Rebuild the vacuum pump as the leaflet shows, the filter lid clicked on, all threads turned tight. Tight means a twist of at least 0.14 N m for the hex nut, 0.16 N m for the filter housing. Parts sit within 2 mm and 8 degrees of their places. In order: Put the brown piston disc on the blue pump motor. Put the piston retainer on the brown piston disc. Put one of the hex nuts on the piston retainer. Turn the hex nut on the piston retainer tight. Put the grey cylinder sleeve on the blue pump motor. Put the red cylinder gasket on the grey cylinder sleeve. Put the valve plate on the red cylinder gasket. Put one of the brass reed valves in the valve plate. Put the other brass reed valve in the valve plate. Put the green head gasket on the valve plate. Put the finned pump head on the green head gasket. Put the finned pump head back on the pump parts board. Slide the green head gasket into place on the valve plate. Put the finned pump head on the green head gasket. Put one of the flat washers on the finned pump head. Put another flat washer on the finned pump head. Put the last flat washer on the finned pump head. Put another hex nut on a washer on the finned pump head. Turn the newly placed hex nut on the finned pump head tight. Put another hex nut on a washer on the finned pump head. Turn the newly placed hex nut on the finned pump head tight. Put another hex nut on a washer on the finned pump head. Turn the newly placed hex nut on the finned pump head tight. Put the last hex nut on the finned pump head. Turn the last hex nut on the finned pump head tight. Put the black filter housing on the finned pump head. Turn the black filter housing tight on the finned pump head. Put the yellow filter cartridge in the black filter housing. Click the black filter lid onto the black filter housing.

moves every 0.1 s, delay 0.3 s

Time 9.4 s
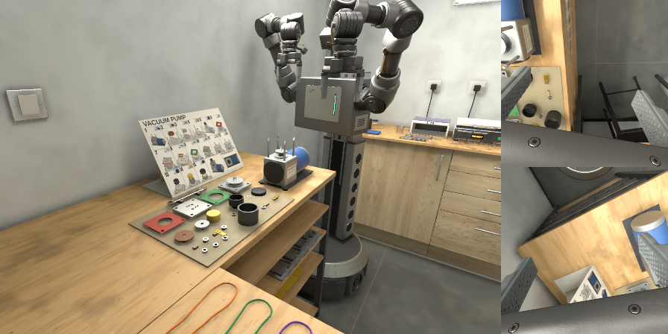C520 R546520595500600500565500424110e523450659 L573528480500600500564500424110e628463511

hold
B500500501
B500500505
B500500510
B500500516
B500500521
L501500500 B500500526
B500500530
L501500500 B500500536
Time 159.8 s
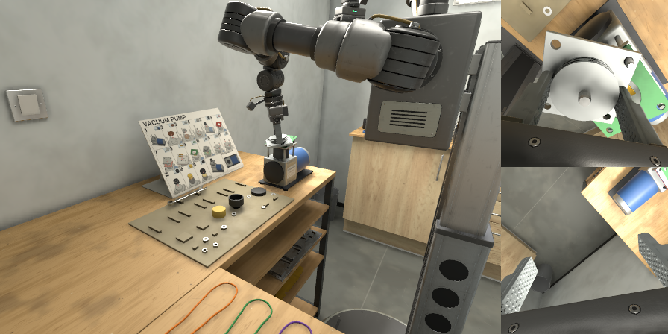C520 R595483544500600500409499459110e659422552 L527566499515599502499498600066e496479442

L500495499499500505500
L500494499499500505500
L501494499500499505500
L501494499500500504500
L501494499500500504500
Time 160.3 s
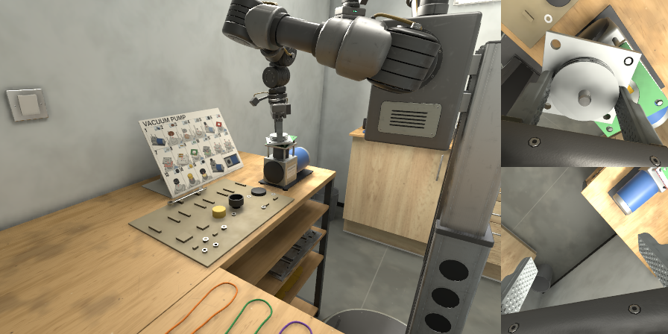C520 R595483544500600500409499459110e659422552 L527564499506600502499498600066e499475445

L500494500499500503500
L500494500e506490503
L500495500e504490500
L501496500
hold
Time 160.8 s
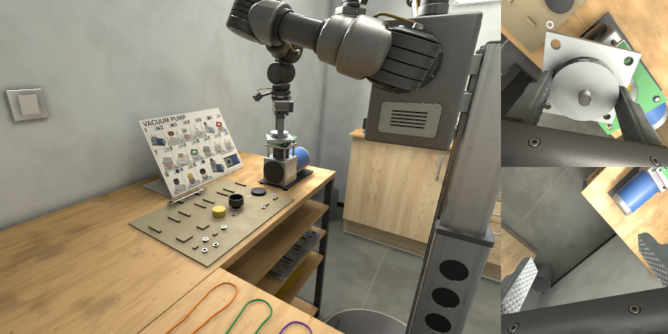C520 R595483544500600500409500459110e659422552 L527561499500600501499499600066e501471447

hold
hold
L491493499500502500500
L480487497500505500500
L462488495500510500500
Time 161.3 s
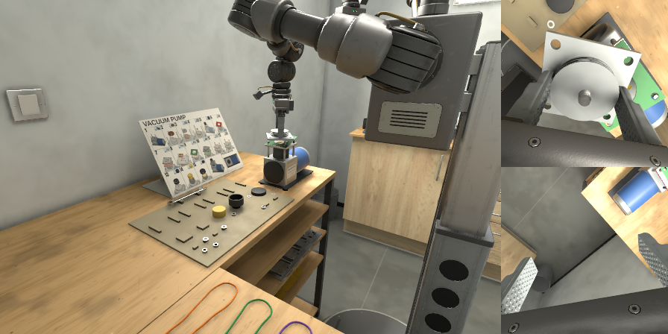C520 R595483544499600500409499459110e659422552 L528561499500600501499499600066e502470447

L449498493500514500500
L442514492500517500500
L445530493501518500500
L457545495501518501500
L467555496500518501500e492532504
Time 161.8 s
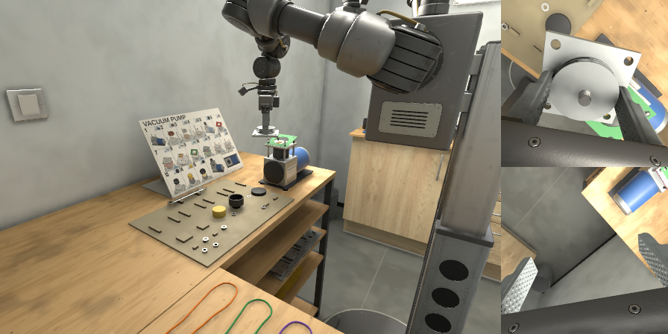C520 R595483544499600500409499459110e659422552 L509559497501600500517499599066e497468440

L474561496500517501500e495536508
L476562497500517501500
L478561497500516500500
L480557498500515500500e498547506
L486547498501510500500
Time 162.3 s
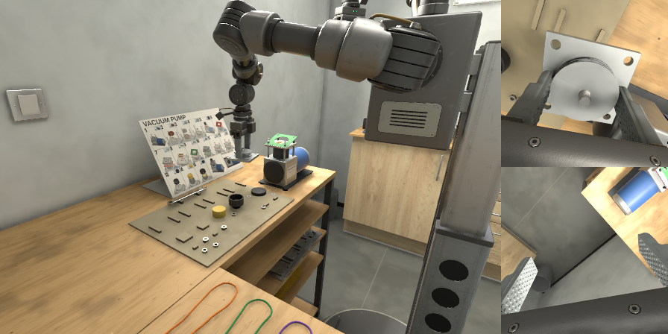C520 R595483544499600500409499459110e659422552 L492585495501600500545499589066e493484440

L493535499501505501500
L498518500501502501500
hold
hold
L501500500
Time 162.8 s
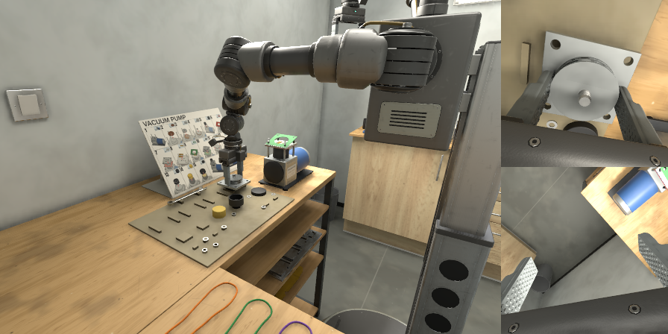C520 R595483544500600500409500459110e659422551 L485606494501600501558499581066e493501442

hold
hold
L500501500
L501502500
L501503500
